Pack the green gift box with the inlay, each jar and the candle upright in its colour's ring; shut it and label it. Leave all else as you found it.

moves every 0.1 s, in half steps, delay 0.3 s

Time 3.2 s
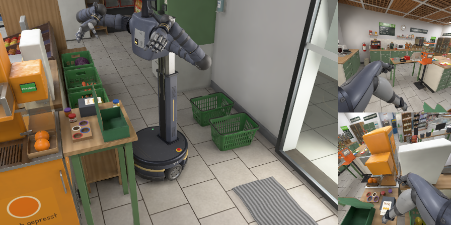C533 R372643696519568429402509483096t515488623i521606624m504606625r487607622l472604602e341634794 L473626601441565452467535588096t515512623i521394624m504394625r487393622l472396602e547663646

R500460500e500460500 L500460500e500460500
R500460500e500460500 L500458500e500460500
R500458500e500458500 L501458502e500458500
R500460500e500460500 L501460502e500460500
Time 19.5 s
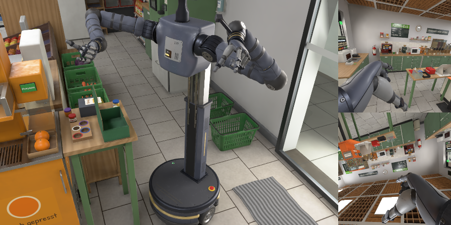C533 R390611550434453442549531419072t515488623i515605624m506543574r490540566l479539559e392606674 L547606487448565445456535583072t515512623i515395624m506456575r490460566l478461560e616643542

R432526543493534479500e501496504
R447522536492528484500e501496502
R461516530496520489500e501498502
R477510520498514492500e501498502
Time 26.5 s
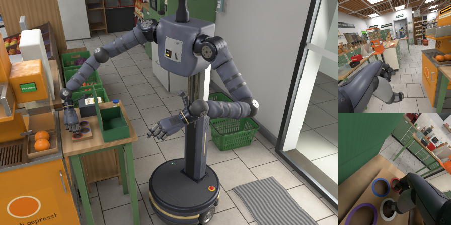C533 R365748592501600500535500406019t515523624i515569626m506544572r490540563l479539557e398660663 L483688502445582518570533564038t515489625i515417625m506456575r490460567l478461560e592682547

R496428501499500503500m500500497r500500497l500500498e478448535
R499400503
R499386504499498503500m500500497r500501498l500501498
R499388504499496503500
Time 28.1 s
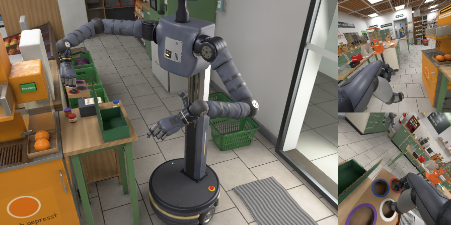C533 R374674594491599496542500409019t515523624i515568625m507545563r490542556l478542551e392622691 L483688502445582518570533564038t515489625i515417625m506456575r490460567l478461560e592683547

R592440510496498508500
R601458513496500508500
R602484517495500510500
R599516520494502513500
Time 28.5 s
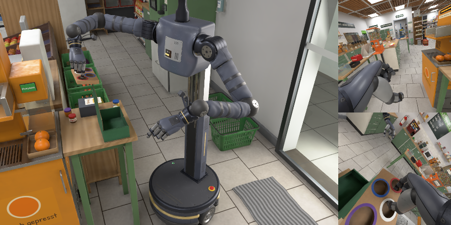C533 R390656595485599493543500410019t515523624i515568625m507545563r490542556l478542551e395616697 L483688502445582518570533564038t515489625i515417625m506456575r490460567l478461560e592682547

R578556521494504513500
R554588518495504510500
R530604513496504506500
R511608509497504505500e500526506
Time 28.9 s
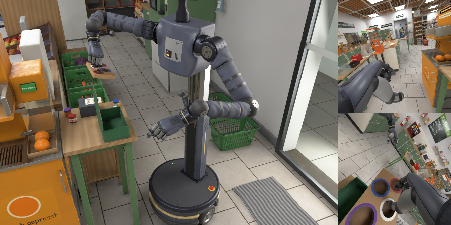C533 R410656598476596489542500409019t515523624i515568625m507545563r490542556l478542551e396617703 L483688502445582518570533564038t515489625i515417625m506456575r490460567l478461560e592682547

R499610504497504505500
R494610500497504505500
R491610499497504505500
R487610498497502505500
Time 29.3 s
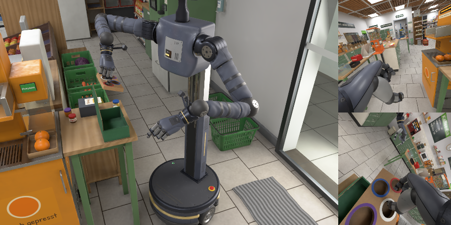C533 R416678601471595487539500408019t515523624i515568625m507545563r490542556l478542551e396623704 L483688503445582518570533564038t515489625i515417625m506456575r490460567l478461560e592682547

R484610497497504505500
R484610495
R484602495499502504500
R485590494499502504500e498542475
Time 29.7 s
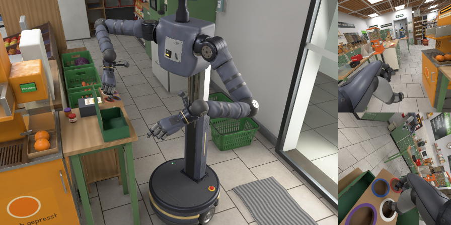C533 R413701600467594487537500407019t515523624i515568625m507545563r490542556l478542551e395632700 L483688502445582518570533564038t515489625i515417625m506456575r490460567l478461560e592682547

R491570497499502503500e501534477
R496550499
R498528501
hold
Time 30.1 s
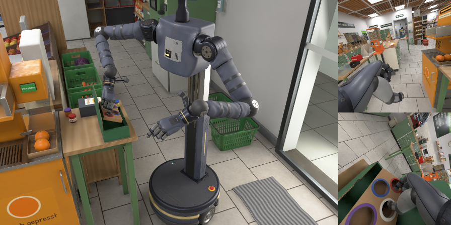C533 R410724599465593487535500406019t515523624i515568625m507545563r490542556l478542551e395641695 L483688502445582518570533564038t515489625i515417625m506456575r490460567l478461560e592682547

hold
hold
hold
R500510500
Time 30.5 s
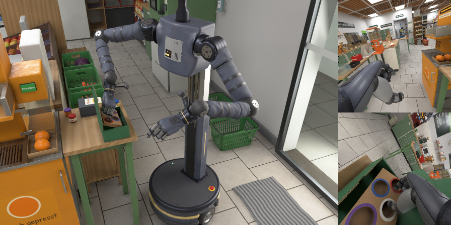C533 R410727599465593487535500406019t515523624i515568625m507545563r490542556l478542551e395644694 L483688502445582518570533564038t515489625i515417625m506456575r490460567l478461560e592682547

R502524499t500515496r500501500
R502542499
R499556498
R500562500
R500558500
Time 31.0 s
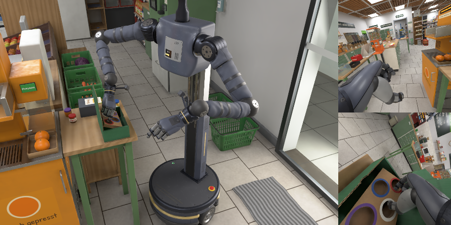C533 R410732599465593487535500406019t515523624i515568625m507545563r490543556l478542551e395647693 L483688502445582518570533564038t515489625i515417625m506456575r490460567l478461560e592682547

R500546500
R501534502
R503522501
R500514500
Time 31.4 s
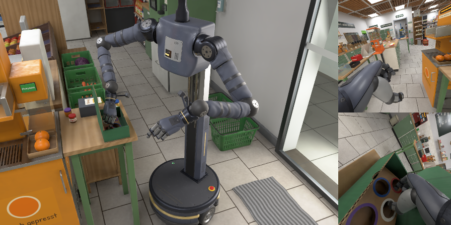C533 R410744599465593487535500406019t515523624i515568625m507545563r490543556l478542551e397654691 L483688502445582518570533564038t515489625i515417625m506456575r490460567l478461560e592682547

hold
R500502500
hold
hold
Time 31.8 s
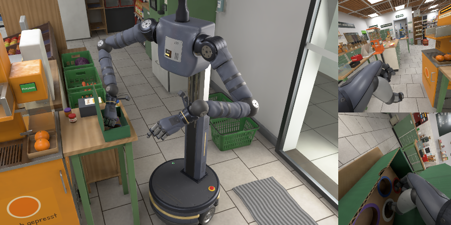C533 R410747599465593487535500406019t514523624i515568625m507545563r490543556l478542551e398657690 L483688503445582518570533564038t515489625i515417625m506456575r490460567l478461560e592682547

R500504500t500507499i501492499
Rt500501500i500500501
Rt500499500i500502500
R498502501t500498500i500503500
R498498501t500496500i500503499
R500494500t500492500i500508500m500499503r500499502l500499501
R500480500t501491500i501511500m500499506r500500504l500499504
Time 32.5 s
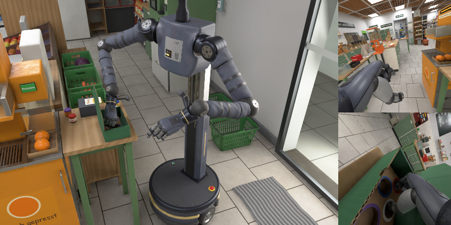C533 R410748599464593487535500406022t514521624i514570626m507545563r490543556l478542551e398657690 L483688502445582518570533564038t515489625i515417625m506456575r490460567l478461560e592682547

R499462504498500501500m500500506r500499504l500499503
R498440520494504502500m500500506r500497504l501499505
R496426539490510501500i500502500m500500506r500498504l500500503
R492428564484516501500r500499505l500500503
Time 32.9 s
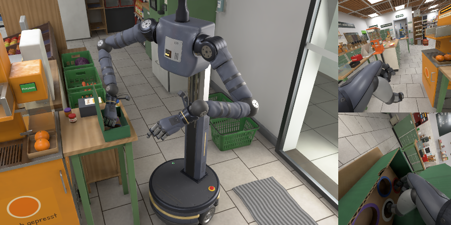C533 R410744599464592486535500406036t515512624i515581626m507544568r490542560l478540554e398654692 L483688502445582518570533564038t515489625i515417625m506456575r490460567l478461560e592682547

R490436583477522499500
R486444593474526498500
R483450594473528496500l501500501
R477454592475528494500
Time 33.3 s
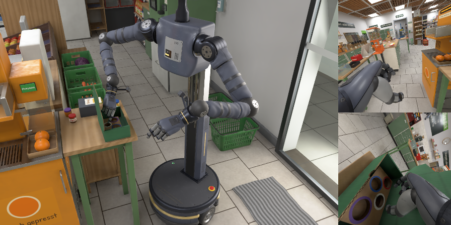C533 R408731609462591481526491404038t515511624i515583626m507544574r490540565l478540558e403647711 L483688502445582518570533564038t515489625i515417625m506456575r490460567l478461560e592682547

R477458590478528490500l500499501
R473462585480528490500l500499501
R470466581479530488500e529428530
R466472576480530485500e530440526
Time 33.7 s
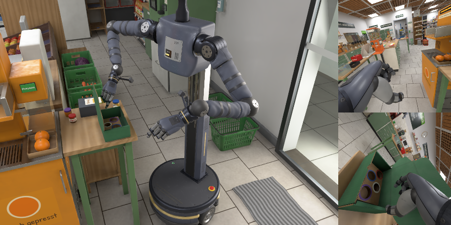C533 R404719628460588473506473404038t515511624i515583626m507544574r490540566l479540559e412630727 L483688503445582518570533563038t515489625i515417625m506456575r490460567l478461560e592682547

R462474569482530483500e525444519
R458480564486530482500e521452512
R455482555488532483500
R450486546490532482500
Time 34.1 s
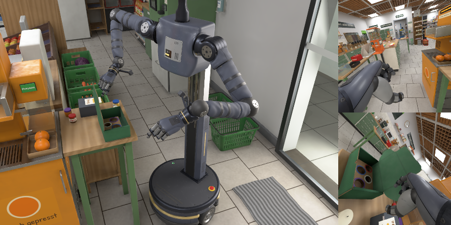C533 R398712645462587468483460410038t515511624i515583626m507544574r490540566l479539560e417616732 L483688502445582518570533564038t515489625i515417625m506456575r490460567l478461560e592682547

R448490540491532480500
R445494533491532480500
R442498523494532481500
R439504514496532480500
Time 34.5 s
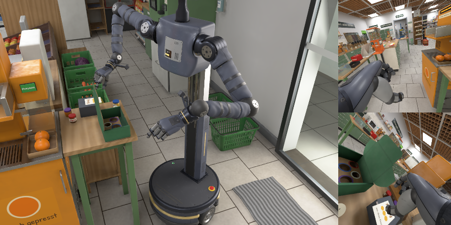C533 R388709656467589468458456421038t515511624i515583626m507544574r490540566l479539560e421610734 L483688502445582518570533564038t515489625i515417625m506456575r490460567l478461560e592682547

R437510506496532482500
R436514498498534482500
R434520492500534481500
R431526483500532481500
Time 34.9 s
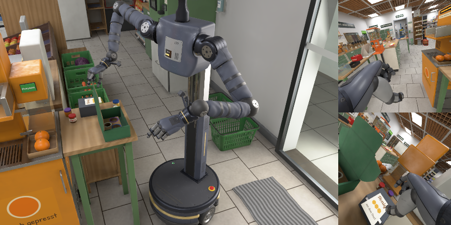C533 R376709661473592471434461436038t515511624i515583626m507544574r490540566l479539560e420611734 L483688503445582518570533564038t515489625i515417625m506456575r490460567l478461560e592682547

R429532475501532483500
R428538467503534482500
R427544459503534482500
R427552452503534482500
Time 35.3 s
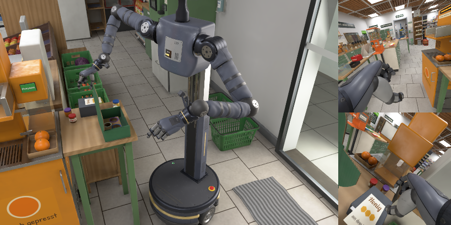C533 R360715658480595477414472457038t515511624i515583626m507544574r490540566l479539560e415620730 L483688502445582518570533564038t515489625i515417625m506456575r490460567l478461560e592682547

R429556450505532484500
R439560450506528485500
R452560457505522490500
R473552475503514495500
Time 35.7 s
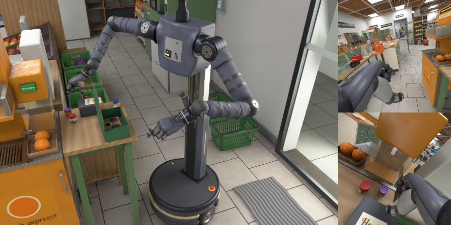C533 R346724650487597482404483476038t515511624i515583626m507544574r490540566l479539560e408639721 L483688503445582518570533564038t515489625i515417625m506456575r490460567l478461560e592682547

R491540492
R501520502e496508489
R503506501
hold
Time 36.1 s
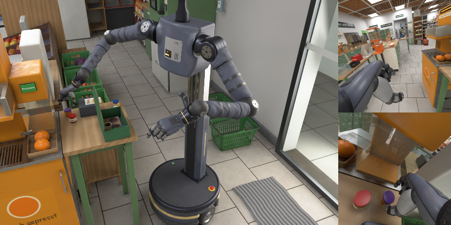C533 R338737642492599485401491489038t515511624i515583626m507544574r490540566l479539560e405652711 L483688502446582518570533564038t515489625i515417625m506456575r490460567l478461560e592682547

hold
R498514501t500504500i500496500
R496526501t500512500i500489500
R498526501t500512500i500489500
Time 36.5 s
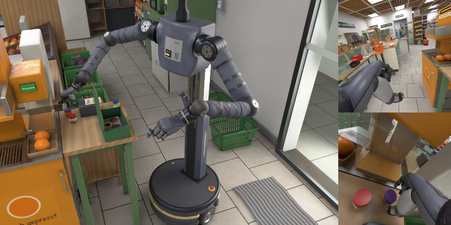C533 R338738643492599485401490489038t515511624i515583626m507544574r490540566l479539560e405652711 L483688503445582518570533564038t515489625i515417625m506456575r490460567l478461560e592682547

R498518501t500510500
R500510500t500498500i500498500
R501506502t500504499i501491498m500500499r500500499l500500499
Rt501511498i502484497m500500497r500500497l501500497
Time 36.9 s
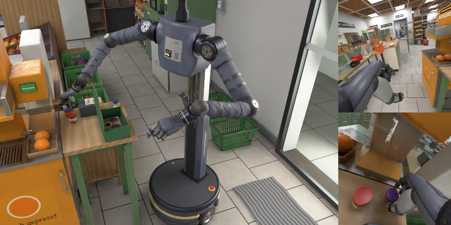C533 R337742643492599485401490489024t515520624i515574626m507544574r490540566l479539560e405655709 L483688502445582518570533564038t515489625i515417625m506456575r490460567l478461560e592682547

R500496500t501516497i502482496
R500482500m500500497r500500497l501501497
R501462504500498500500t501518496i501482496m500500497r500500497
R512438517500496500500i502483496m500500497r500500497l500500498
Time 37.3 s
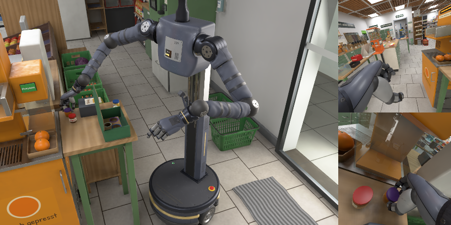C533 R337743643492599485401490489023t515520624i516572625m507544572r490540564l479539558e405655709 L483688502445582518570533564038t515489625i515417625m506456575r490460567l478461560e592682547

R523422532500492500500m500500497r500500497l500500498
R535414541500488500500m500500497r500500497l500500498
R545414542500486500500
R554418537500484500500m500500497r500501498l500501498
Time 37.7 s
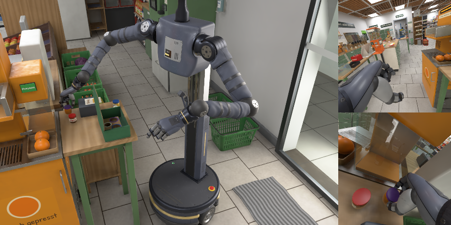C533 R339734645492599485401490487023t515520624i515572625m507544568r490540560l479540555e406646716 L483688502445582518570533564038t515489625i515417625m506456575r490460567l478461560e592682547

R560422529500482500500
R570426521499480498500
R576430515499478498500t502518496m500501498r499501499l500501499
R583436504499478498500
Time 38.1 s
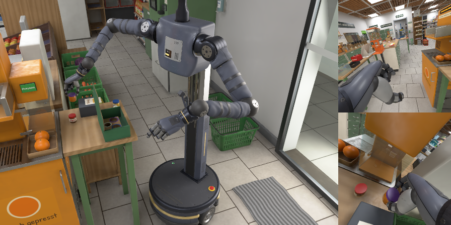C533 R349716653493599485403489476023t515520624i516572626m507544565r491540558l479540552e412627727 L483688503445582518570533564038t515489625i515417625m506456575r490460567l478461560e592682547

R587444495500478500500e542438526
R590454485500476500500r500502499
R594462478499474498500
R595474469499472498500
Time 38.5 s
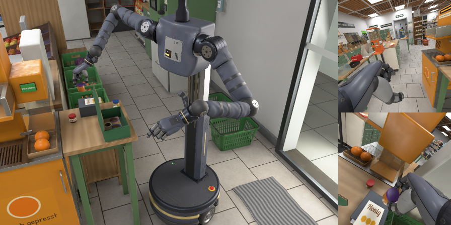C533 R366702655496599484408490462024t515520624i516572626m507545562r490541557l478542551e420610733 L483688503445582518570533564038t515489625i515417625m506456575r490460567l478461560e592682547

R592486459500472500500
R587504450500472500500
R581522446499472498500
R572540443499472498500
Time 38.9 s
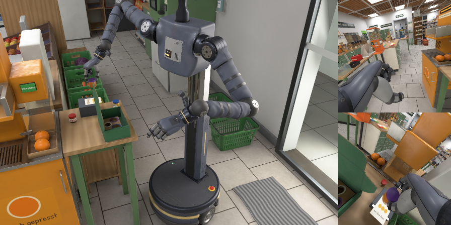C533 R388694649499599484419489443024t515520624i516572626m507545562r490543556l478542551e425605735 L483688502445582518570533564038t515489625i515417625m506456575r490460567l478461560e592682547

R560554440499474498500
R550566441499476498500
R543574444500480500500
R535578446500482500500
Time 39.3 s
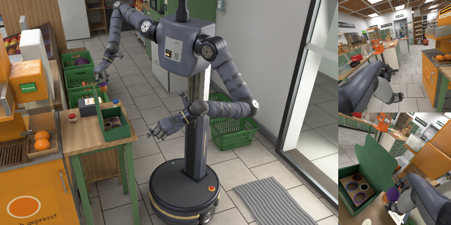C533 R402700638502599483430490429024t515520624i516572626m507545562r490543556l478542551e417616732 L483688502445582518570533564038t515489625i515417625m506456575r490460567l478461560e592682547

R530582450500484500500
R521586462500488500500
R514582472498492501500
R508564487
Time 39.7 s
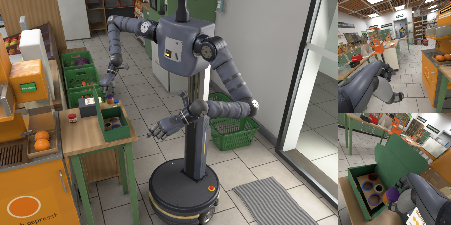C533 R411717626505599484441490420024t515520624i516572626m507545562r490543556l478542551e409637723 L483688502445582518570533564038t515489625i515417625m506456575r490460567l478461560e592682547

R503542497
R501520502
R500504500
hold
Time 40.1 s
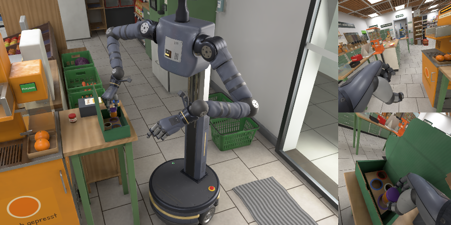C533 R413732621506599484445490417024t515520624i516572626m507545562r490543556l478542551e408649718 L483688502445582518570533564038t515489625i515417625m506456575r490460567l478461560e592682547

hold
hold
R498510501
R497520499
R499526498
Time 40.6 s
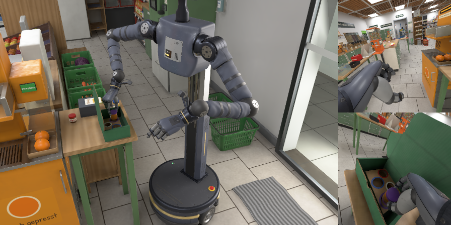C533 R413734621506598484445489417024t515520624i516572626m507545562r490543556l478542551e408649718 L483688502445582518570533564038t515489625i515417625m506456575r490460567l478461560e592682547

R499526498
R500520500
R501514502
hold
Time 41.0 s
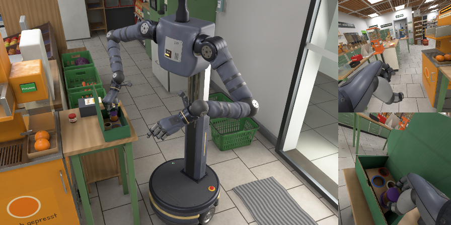C533 R413738621506598484445489417024t515520624i516572626m507545562r490543556l478542551e409653717 L483688502445582518570533564038t515489625i515417625m506456575r490460567l478461560e592682547

R500502500
hold
hold
R500500500t501513497i501487497
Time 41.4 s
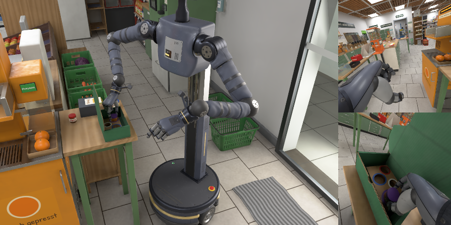C533 R413741621506598484445489417024t515520624i516572626m507545562r490543556l478542551e409654717 L483688502445582518570533564038t515489625i515417625m506456575r490460567l478461560e592682547

Rt500505499i500495499
Rt500499500i500501500
R500498500t500498500i500502500
R500496500t500497500i500503500
R500492500t500496500i500504500
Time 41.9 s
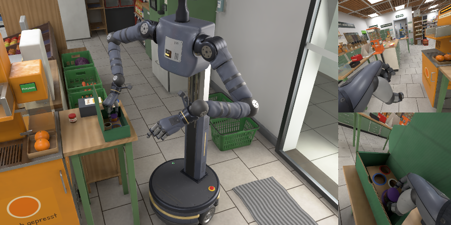C533 R413741621506598484445489417025t515519624i515573626m507545562r490543556l478542551e409654717 L483688502445582518570533564038t515489625i515417625m506456575r490460567l478461560e592682547

R500480500t500493500i500509500m500499505r500498504l501498502
R499460503t500495500i500507500m500499506l500498505
R499432509499502498500m500500507r500498507l501498505
R498412520499504496500m500500506l500499502
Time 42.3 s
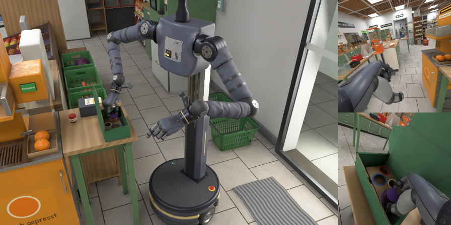C533 R413739621506599484445489417033t515514624i515578626m507544564r490542557l478541552e409653717 L483688502445582518570533564038t515489625i515417625m506456575r490460567l478461560e592682547

R494404538498508492500m500500505r500500504l500500502
R488408554496512489500r500500502l500500502
R476410561493516485500m500500502r500500502
R465414560491518484500l501500502
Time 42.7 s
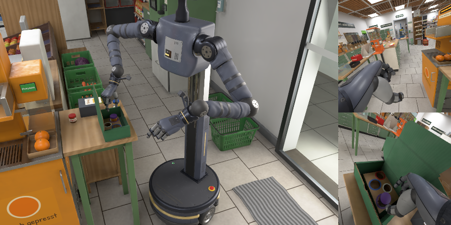C533 R412722625508598483442490419037t515511624i515583626m507544572r490540564l478539556e409638723 L483688502445582518570533564038t515489625i515417625m506456575r490460567l478461560e592682547

R451422556492518484500r500500501e552392538
R438430554492520484500e550402524
R421440549491524484500l500500501
R412452546492526484500
